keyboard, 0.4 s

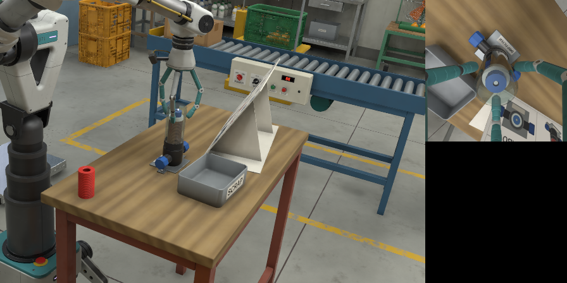R -44 540 1343, 0 100 0, 17 0 99, 62, tips 0 -37 200, 32 19 199, -32 19 199. Camera 704, 5 41 91, 99 -12 0

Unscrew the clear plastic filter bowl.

> w1 q1 x9 thumb 0 5 0 index -4 -3 0 middle 4 -3 0
